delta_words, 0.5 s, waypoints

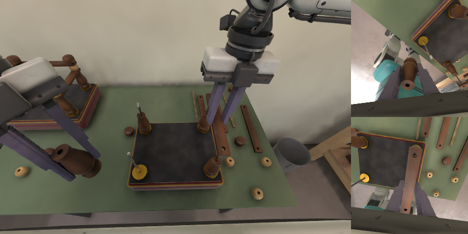R 109 297 230, -7 99 -12, 100 7 3, 27. L -173 258 98, 30 92 -23, 62 0 79, 40. Base. Camera 539, 0 79 62, 100 0 0

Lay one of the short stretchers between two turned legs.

R right 1 down 29 near 2 tipnear 1 tipright 1 close 27 L right 0 close 10 B500500500
